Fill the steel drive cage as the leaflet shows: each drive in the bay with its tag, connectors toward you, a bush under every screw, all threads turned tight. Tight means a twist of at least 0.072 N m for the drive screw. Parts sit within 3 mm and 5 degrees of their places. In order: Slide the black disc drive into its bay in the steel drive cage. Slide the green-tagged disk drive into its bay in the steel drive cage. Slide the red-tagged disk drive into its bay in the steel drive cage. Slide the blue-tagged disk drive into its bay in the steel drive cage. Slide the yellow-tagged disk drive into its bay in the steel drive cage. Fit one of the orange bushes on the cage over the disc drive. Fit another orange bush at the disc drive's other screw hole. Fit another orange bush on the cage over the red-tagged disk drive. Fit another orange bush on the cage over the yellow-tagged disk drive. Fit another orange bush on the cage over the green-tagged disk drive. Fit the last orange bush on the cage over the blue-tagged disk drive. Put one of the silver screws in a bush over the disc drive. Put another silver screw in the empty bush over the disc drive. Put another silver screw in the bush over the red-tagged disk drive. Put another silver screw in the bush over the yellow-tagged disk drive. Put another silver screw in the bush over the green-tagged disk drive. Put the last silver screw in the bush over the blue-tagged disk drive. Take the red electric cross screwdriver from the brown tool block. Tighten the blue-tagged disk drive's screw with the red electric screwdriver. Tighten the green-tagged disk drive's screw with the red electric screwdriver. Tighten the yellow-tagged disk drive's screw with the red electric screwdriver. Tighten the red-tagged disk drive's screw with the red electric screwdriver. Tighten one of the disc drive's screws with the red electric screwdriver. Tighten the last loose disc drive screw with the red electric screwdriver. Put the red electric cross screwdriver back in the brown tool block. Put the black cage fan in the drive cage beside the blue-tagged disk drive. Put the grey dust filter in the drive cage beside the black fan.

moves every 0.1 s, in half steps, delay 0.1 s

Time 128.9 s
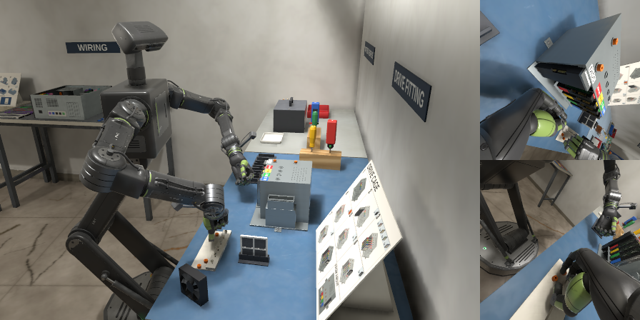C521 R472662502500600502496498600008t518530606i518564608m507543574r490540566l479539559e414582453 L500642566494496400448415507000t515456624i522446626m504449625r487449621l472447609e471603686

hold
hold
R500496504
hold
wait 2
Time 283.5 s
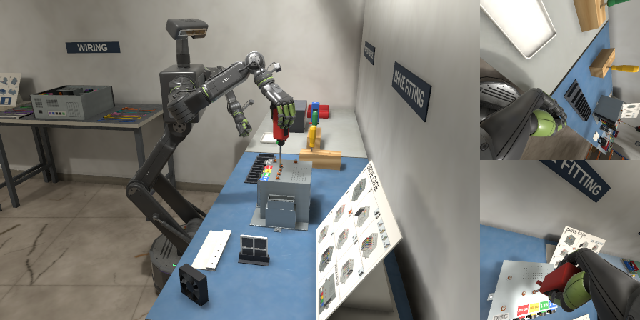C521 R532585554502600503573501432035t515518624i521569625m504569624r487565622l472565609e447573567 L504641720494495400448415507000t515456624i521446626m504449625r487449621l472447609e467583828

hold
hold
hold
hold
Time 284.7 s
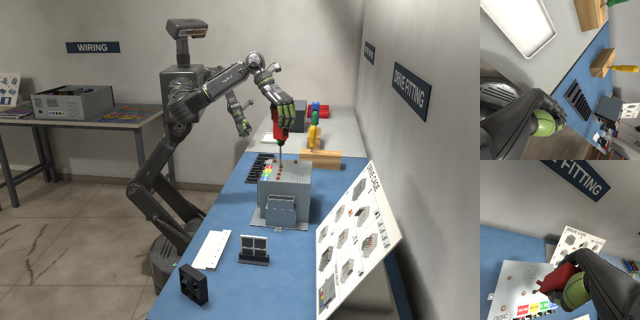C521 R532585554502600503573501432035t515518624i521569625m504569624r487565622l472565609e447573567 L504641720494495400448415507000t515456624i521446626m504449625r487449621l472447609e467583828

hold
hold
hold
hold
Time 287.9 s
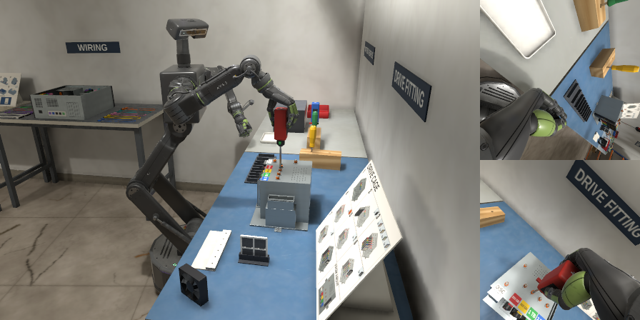C521 R532585555500600502600500496034t525521624i519571625m504568624r486566623l472565609e444573566 L504641720494496400448415507000t515456624i521446626m504449625r487449621l472447609e467583828

Rt497540485
Rt495540485r500499500
R500500500500500500500t494540485
R499498501
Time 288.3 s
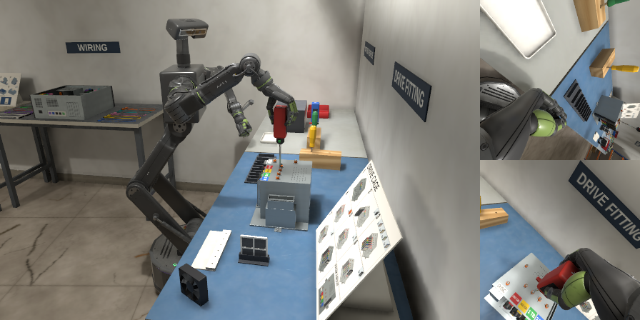C521 R532583555500600502600500497033t526521624i519571625m503567624r488561621l472565609e445573566 L504641720494496400448415507000t515456624i521446626m504449625r487449621l472447609e467583828

Rt494540484r500499500
R496490504500506500500t493540484
R497486503500510500500
R499482501500514500500
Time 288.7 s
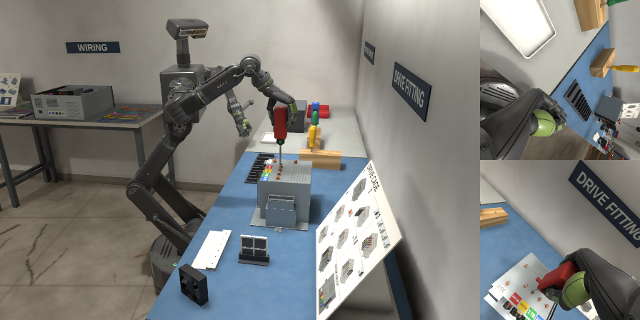C521 R532583555500600502600500495034t520520624i520571625m503569625r487563622l472565609e445573566 L504641720494496400448415507000t515456624i521446626m504449625r487449621l472447609e467583828

R500484503500518500500
R499488507500522500500t497541485i501475492r501495498
R500490511500524500500
R500492514500528500500
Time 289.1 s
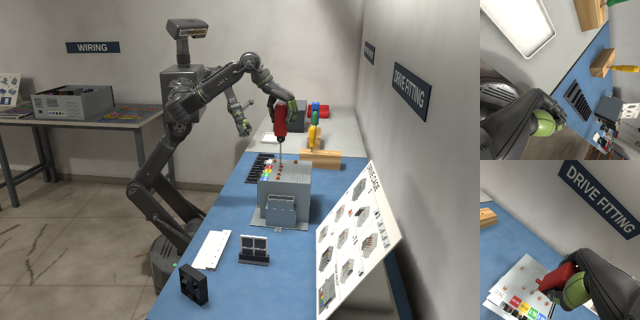C521 R532581555501600502598500483035t518520624i520570625m503569625r487565622l472565609e445573566 L504641720494496400448415507000t515456624i521446626m504449625r487449621l472447609e467583828

R501494518500532500500t498542484i499477492r501492497
R501496518501532501500e504496501
R501496518501532501500e507494504
R501494518501534499500
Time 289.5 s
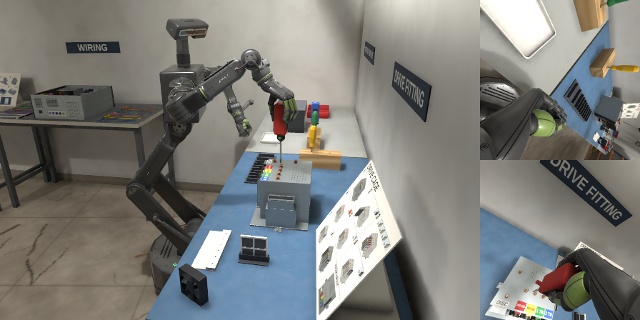C521 R533581558501600503592501460035t515518625i522569625m503569625r487565622l472565609e446573566 L504641720494496400448415507000t515456624i521446626m504449625r487449621l472447609e467583828

R501494518500532500500
R501494516500528500500
R501494513500524500500
R500494511500518500500
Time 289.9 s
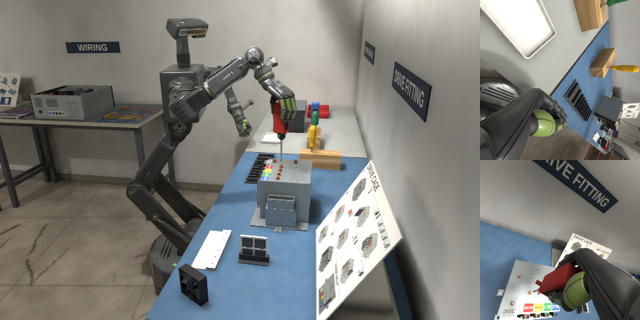C521 R534581561502600503578501438035t514518625i522569625m503569625r487565622l472565609e450572567 L504641720494496400448415507000t515456624i521446626m504449625r487449621l472447609e467583828

R499494510500512500500
R497496506500506500500
hold
Rt502542484m501485494
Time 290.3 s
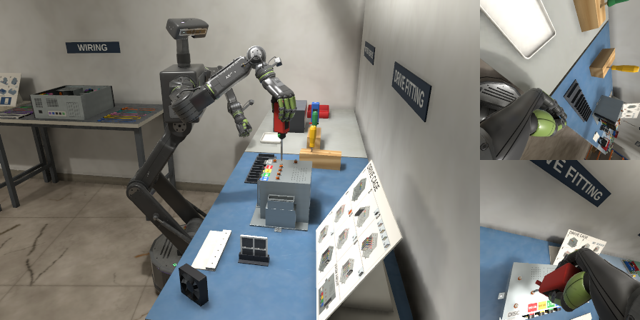C521 R534581562502600504573501432035t514518625i522569625m503569625r487565622l472565609e451572567 L504641720494496400448415507000t515456624i521446626m504449625r487449621l472447609e467583828

hold
R499496501
R496502499
R494510497
R494514497
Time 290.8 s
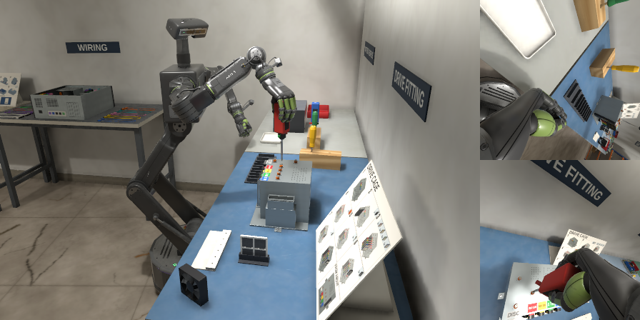C521 R534582562502600503573501432035t514518625i522568625m504569625r487565622l472565609e450573567 L504641720494496400448415507000t515456624i521446626m504449625r487449621l472447609e467583828

R494512500
R497512503
R499514504
R499514501
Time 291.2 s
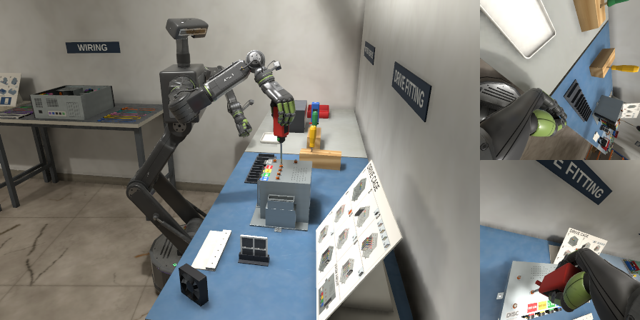C521 R533584561503600503573500432035t514518625i522568625m504569625r487564622l472565609e448573567 L504641720494496400448415507000t515456624i521446626m504449625r487449621l472447609e467583828

R500514500
hold
hold
hold
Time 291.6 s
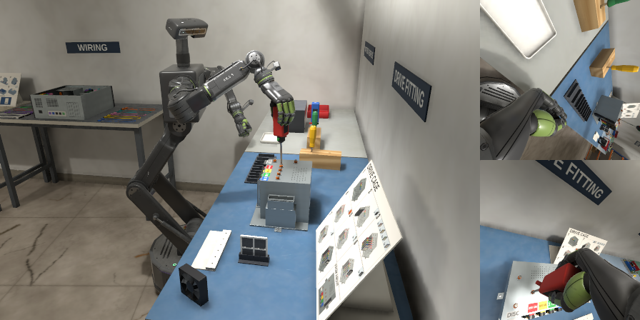C521 R533584562503600503573500432035t514517625i522568625m504569624r487564621l472565609e448573567 L504641721494495400448415507000t515456624i521446626m504449625r487449621l472447609e467583828

hold
R500512500
hold
hold
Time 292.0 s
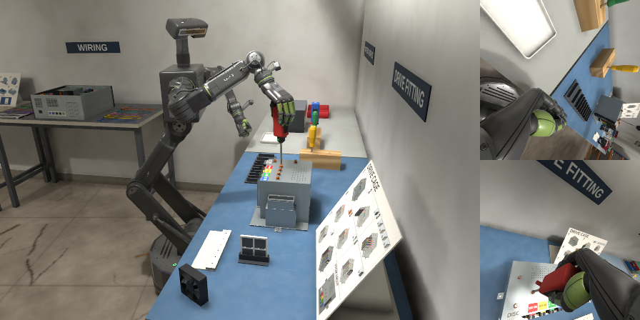C521 R533585562503600503573500432035t514517625i522568625m504569624r487564621l472565609e448573567 L504641720494495400448415507000t515456624i521446626m504449625r487449621l472447609e467583828

hold
hold
Rt503543485i498479493m501486495
hold
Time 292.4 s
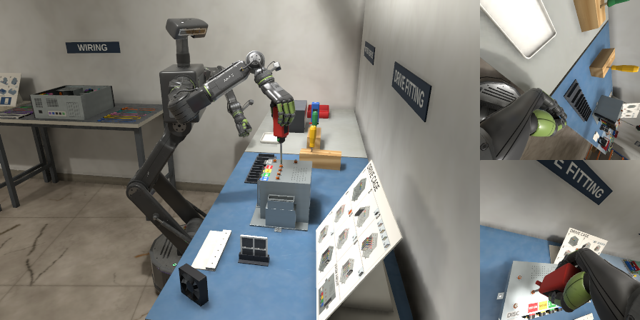C521 R533585562503600503573500432035t514517625i522568625m504569624r487564621l472565609e448573567 L504641720494495400448415507000t515456624i521446626m504449625r487449621l472447609e467583828

hold
hold
hold
hold
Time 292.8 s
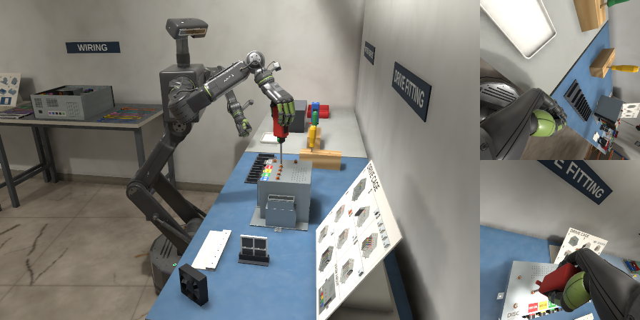C521 R533585562503600503573500432035t515518625i520568625m504569624r487564621l472565609e448573567 L504641720494495400448415507000t515456624i521446626m504449625r487449621l472447609e467583828

hold
hold
hold
hold
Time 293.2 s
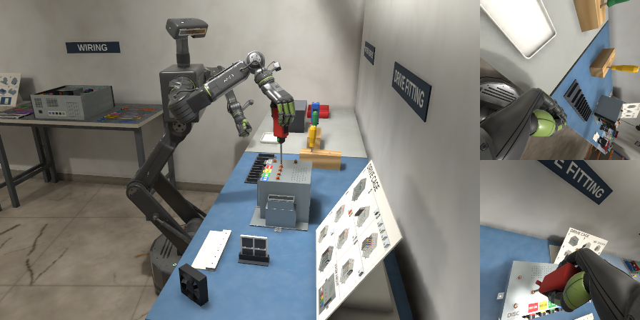C521 R533585562503600503573500432035t515518625i520568625m504569624r487564621l472565609e448573567 L504641720494495400448415507000t515456624i521446626m504449625r487449621l472447609e467583828

hold
hold
hold
hold
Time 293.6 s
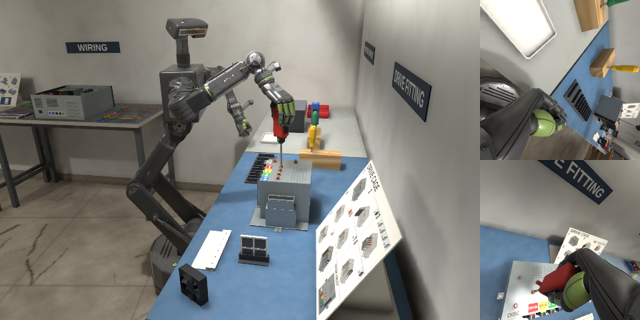C521 R533585562503600503573500432035t515518625i520568625m504569624r487564621l472565609e448573567 L504641720494496400448415507000t515456624i521446626m504449625r487449621l472447609e467583828

hold
hold
hold
hold
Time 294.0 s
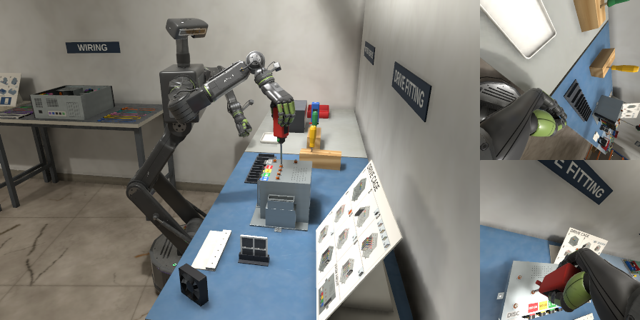C521 R533585562503600503573500432035t515518625i520568625m504569624r487564621l472565609e448573567 L504641720494496400448415507000t515456624i521446626m504449625r487449621l472447609e467583828

hold
hold
hold
hold
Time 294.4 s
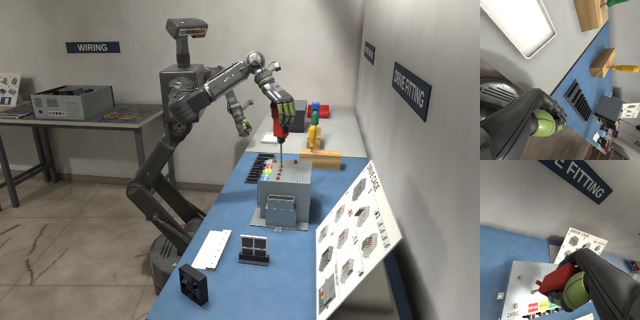C521 R533585562503600503573500432035t515518625i520568625m504569624r487564621l472565609e448573567 L504641720494496400448415507000t515456624i521446626m504449625r487449621l472447609e467583828

hold
hold
hold
hold
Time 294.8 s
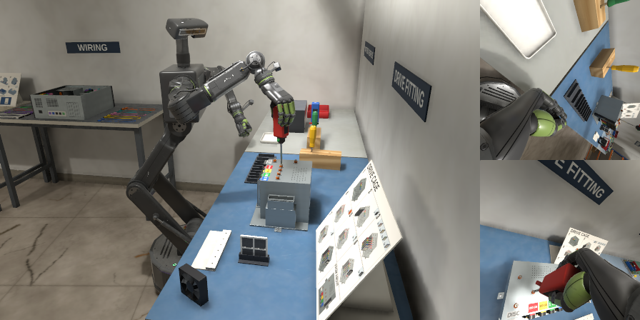C521 R534585562503600503574500432035t514517625i521567625m505569624r487564621l472565609e448573567 L504641720494495400448415507000t515456624i521446626m504449625r487449621l472447609e467583828

hold
Rt506544484i499481493m500487495r501492497
hold
Rt511544485i499481494m499485495
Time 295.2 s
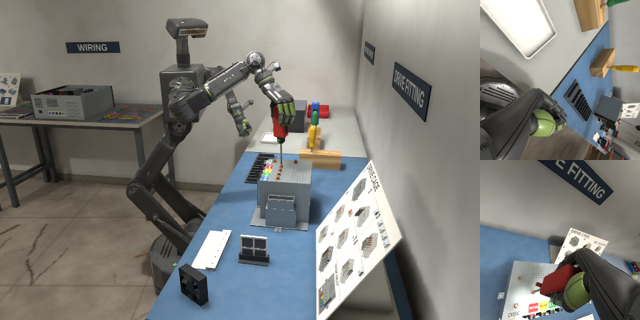C521 R534585562503600503574500433035t509517624i521567625m505570625r487564621l472565609e448573567 L504641720494495400448415507000t515456624i521446626m504449625r487449621l472447609e467583828

hold
Rt515544484i499482494
R496506493500500503500t520545484i499484494m499484494
R497500494500486503500
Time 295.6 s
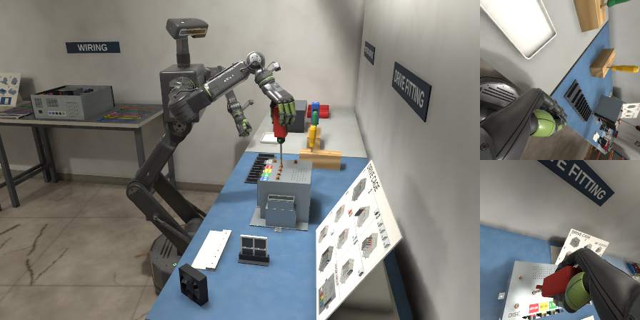C521 R534585562503600503575500434035t503518623i521565624m505570625r487564621l472565609e448573567 L504641721494495400448415507000t515456624i521446626m504449625r487449621l472447609e467583828

R497496494500474503500t522545484
R497494497500468500500
R499492499500468500500
R499490499499468499500
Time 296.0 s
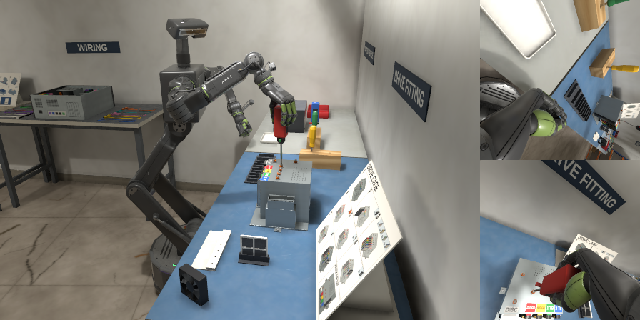C521 R534585562501600504586501449036t512517625i521567625m504570625r487562621l472565609e446573566 L504641720494496400448415507000t515456624i521446626m504449625r487449621l472447609e467583828

R500490500499466499500i499480493
R500488503499466499500
R500488503499468499500t505543483i499477492r500499500
R499488504499470499500t502542484
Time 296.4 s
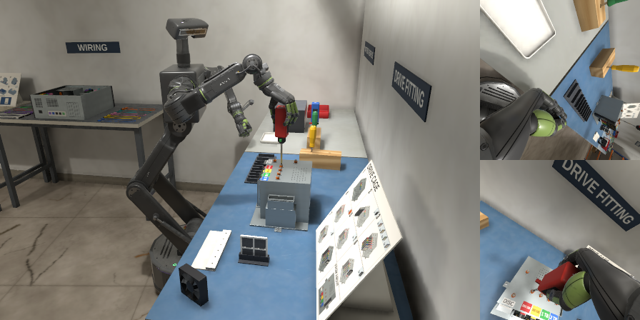C521 R534585561500600504597501474035t521519625i520570625m504569625r488559620l472565609e445573566 L504641720494496400448415507000t515456624i521446626m504449625r487449621l472447609e467583828

R497486506499474499500t499541484i500475492r500502501
R496490504499480499500r500504501
R497494503499484499500t497540485r500505501
R499496501r500503501
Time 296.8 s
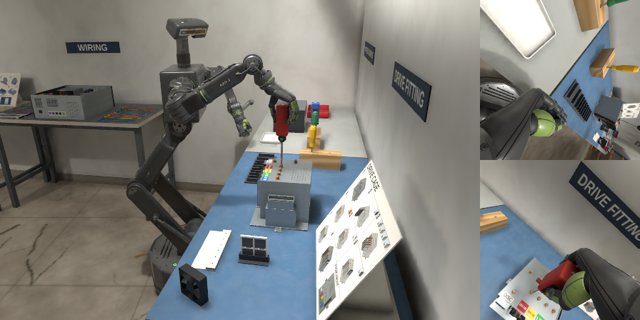C521 R534583562500600503600500495034t522520624i520571625m503569625r487558620l472565609e446573566 L504641720494496400448415507000t515456624i521446626m504449625r487449621l472447609e467583828

Rt498540484r501500500
hold
Rt498540485
R497494503500502500500
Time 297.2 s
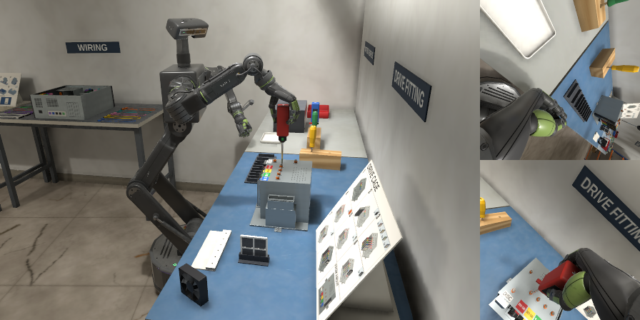C521 R534583562501600503600499498035t520520624i520571625m503570625r488560620l472565609e446573566 L504641720494496400448415507000t515456624i521446626m504449625r487449621l472447609e467583828

R497490503500506500500
R497486503500512500500t497540485m501484494
R497482503500516500500
R497482506500520500500
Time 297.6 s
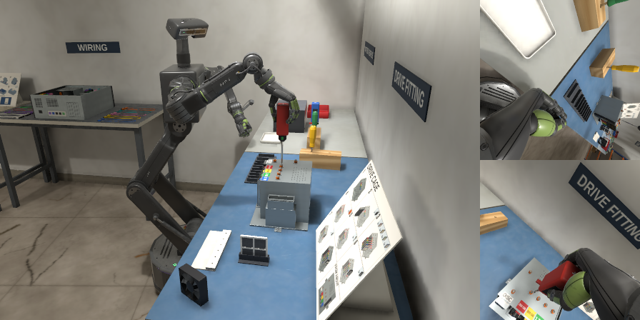C521 R534582562501600503600500490035t517520625i521570625m504570625r488561621l472565609e446573566 L504641720494496400448415507000t515456624i521446626m504449625r487449621l472447609e467583828

R494486511500522500500
R491492520500524500500i500476492r501497499
R489494525499528501500
R490496530499532501500
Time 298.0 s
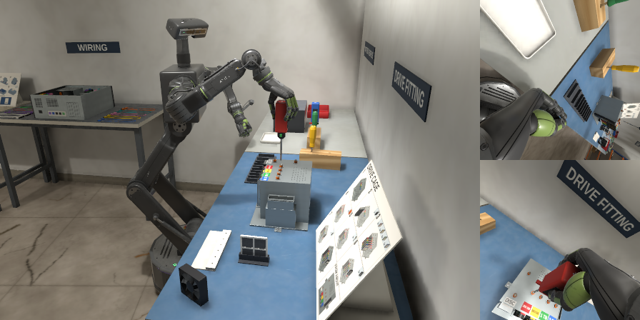C521 R533581565501600503596500471035t516520625i522570625m504570625r488561621l472565609e446573566 L504641720494496400448415507000t515456624i521446626m504449625r487449621l472447609e467583828

R489494531500534500500
R490496532500534500500
R491496531499532501500
R490496530499530501500
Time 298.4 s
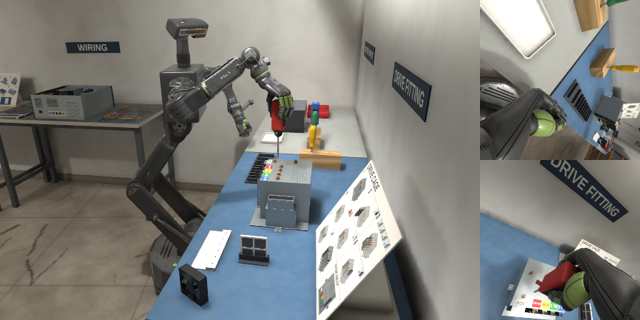C521 R531581570501600502587500450035t516519625i522570625m504570625r488561621l472565609e446573566 L504641720494496400448415507000t515456624i521446626m504449625r487449621l472447609e467583828

R490494527500528500500e514494503 Le500502500
R491494523501524501500
R491494517501518501500
R494496511499510501500t500541484m501483493
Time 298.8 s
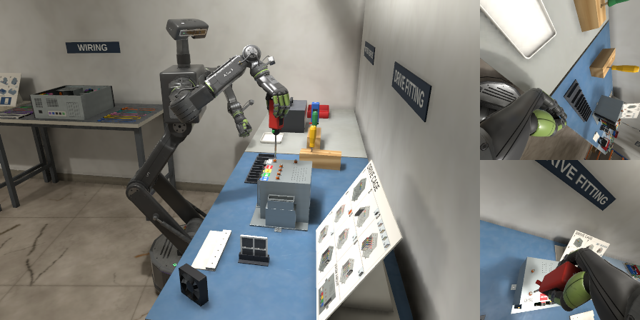C521 R530581575501600503575501434035t516519625i522570625m504570625r488561621l472565609e450572567 L504641720494496400448415507000t515456624i521446626m504449625r487449621l472447609e467583828

R497496506
hold
hold
hold
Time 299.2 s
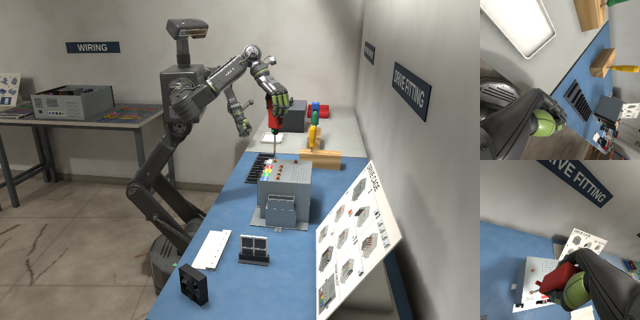C521 R530581576501600502573501432035t514519625i522569625m505570625r488561621l472565609e451572567 L504641720494496400448415507000t515456624i521446626m504449625r487449621l472447609e467583828

hold
R499504501
R500512503
R500514503
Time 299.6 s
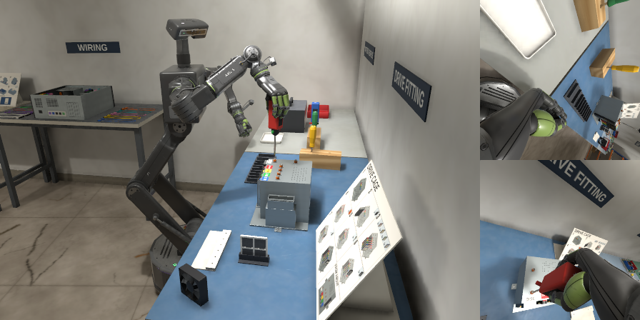C521 R530582576500600502573501432035t514519625i522569625m505570625r488561621l472565609e451572567 L504641720494496400448415507000t515456624i521446626m504449625r487449621l472447609e467583828

R499512501
R496512501t503542484
R497514503
R499516501501502501500
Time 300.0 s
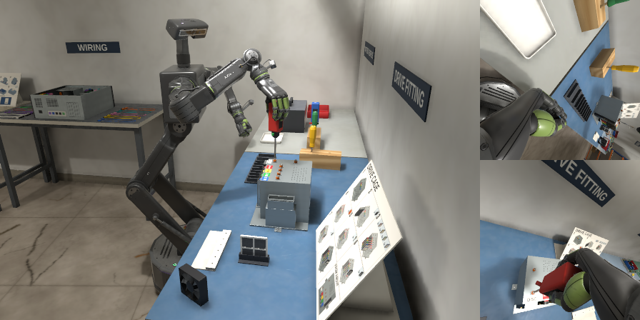C521 R530584576501600502573500432035t514519624i522569625m505570625r488561621l472565609e449573567 L504641720494495400448415507000t515456624i521446626m504449625r487449621l472447609e467583828

hold
Rt504542485
hold
hold
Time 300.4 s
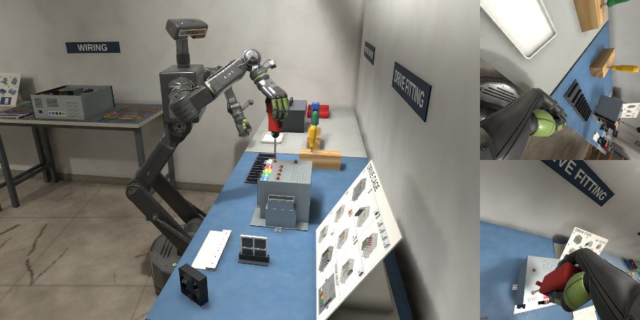C521 R530584576502600502573500431035t514519624i522568625m505570625r488561621l472565609e449573567 L504641721494495400448415507000t515456624i521446626m504449625r487449621l472447609e467583828

hold
hold
Rt505542485
hold
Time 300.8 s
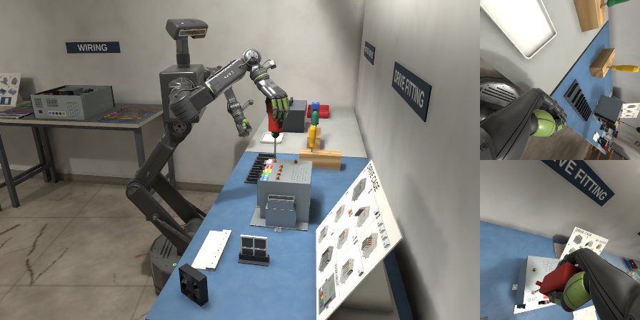C521 R530585576502600502573500431035t514519625i522568625m505570625r488561620l472565609e449573567 L504641721494495400448415507000t515456624i521446626m504449625r487449621l472447609e467583828

hold
hold
hold
hold
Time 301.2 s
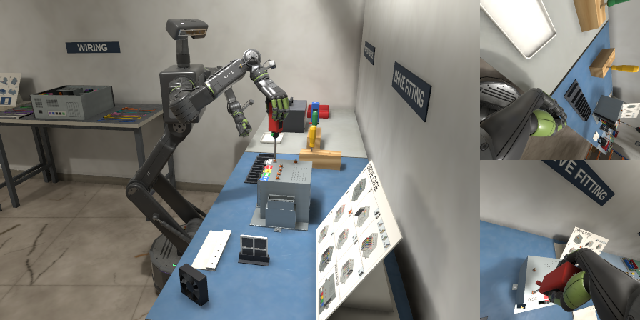C521 R530585576502600502573500432035t515519625i522569625m505570624r488561620l472565609e449573567 L504641720494495400448415507000t515456624i521446626m504449625r487449621l472447609e467583828

hold
hold
hold
hold
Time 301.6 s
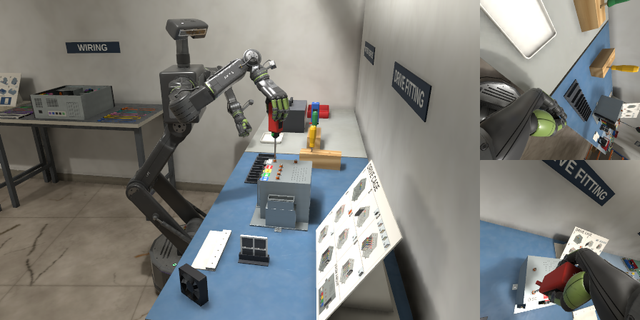C521 R530585576502600502573500432035t515518625i522569625m505570624r488561620l472565609e449573567 L504641720494495400448415507000t515456624i521446626m504449625r487449621l472447609e467583828

hold
hold
hold
hold
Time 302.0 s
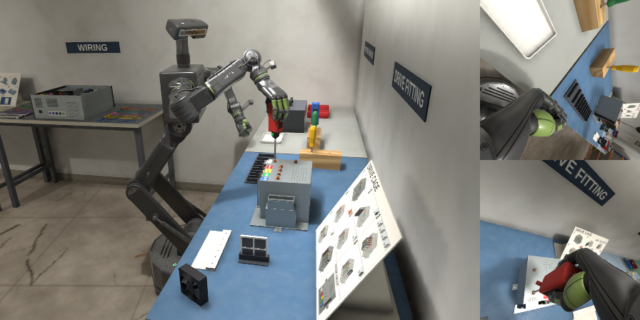C521 R530585576501600502573500432035t515519625i522569625m505570624r488561620l472565609e449573567 L504641720494495400448415507000t515456624i521446626m504449625r487449621l472447609e467583828

Rt505542484
hold
hold
hold
